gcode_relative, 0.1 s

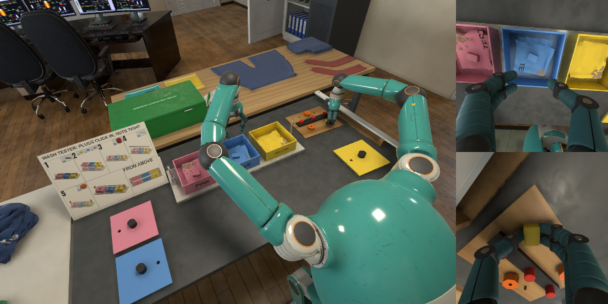R 603 -409 25, -1 0 -100, -77 63 0, 21, tips 0 -20 145, 12 19 147, -12 19 147. L 602 165 205, 0 0 -100, 0 -100 0, 49, tips 0 34 146, 12 -32 147, -12 -32 147. Base. Camera -93 468 850, 66 -25 -71, -43 -90 -9

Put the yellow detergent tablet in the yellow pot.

T1 G91 G1 X0.0 Y0.0 Z6.0 A0.0 B0.0 C0.0 S6.4
T2 G91 G1 X0.0 Y0.0 Z0.0 A0.0 B0.0 C0.0 S49.0
